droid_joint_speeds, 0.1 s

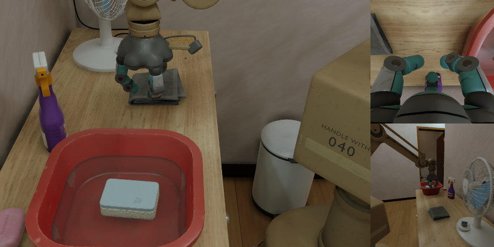R joints 35 42 125 0 90 -49, 538 -351 157, 0 0 -100, 97 25 0, 31, tips 0 -27 118, 23 13 117, -22 13 117. Torso joints 100. Camera 1014 226 624, -57 -56 -60, -71 70 3

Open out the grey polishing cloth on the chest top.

[0.39, -0.03, 0.23, -0.02, -0.01, -0.43, 0.79, 0.000, 0.043, -0.026, -0.059, -0.032, -0.041, 0.059, -0.032, -0.041, 0.000]
